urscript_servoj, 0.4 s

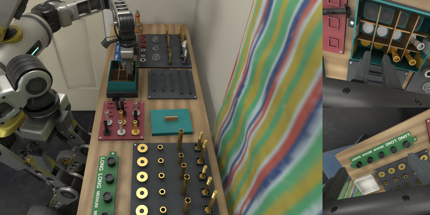R joints 128 68 -95 112 -65 112 -132, 342 -306 270, 0 0 -100, 0 100 0, 110. L joints 89 58 -82 122 -87 96 -103, 366 212 104, 0 0 -100, -21 98 0, 21. Torso joints 339. Base. Camera 619 -617 777, -9 68 -72, 99 17 4
servoj([2.2262, 1.1902, -1.6502, 1.9553, -1.1262, 1.9604, -2.2969]) # right
rq_move(0) # right
servoj([1.5459, 1.0083, -1.4374, 2.1353, -1.5200, 1.6688, -1.8019]) # left
rq_move(207) # left
set_torso([0.339])
set_base([0.000, 0.000, 0.0000])

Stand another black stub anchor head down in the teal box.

servoj([1.5631, 0.6809, -1.4296, 2.0359, -1.5135, 1.6918, -1.5719]) # left
rq_move(186) # left
